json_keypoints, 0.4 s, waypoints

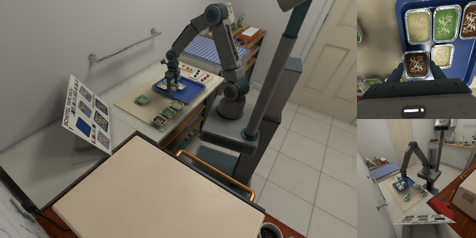R 478 -104 86, 0 0 -100, -23 -97 0, 69. Base. Camera 26 967 872, 25 -68 -69, -93 -38 3
{"arm": {"points": [477.9, -103.6, 205.8, 488.1, -60.8, 85.7, 468.0, -147.2, 86.0]}, "base": [0.0, 0.0, 0.000]}

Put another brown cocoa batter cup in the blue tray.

{"arm": {"points": [478.1, -103.7, 184.5, 486.7, -62.6, 64.2, 467.3, -146.1, 64.9]}, "base": [-0.1, 0.0, 0.000]}
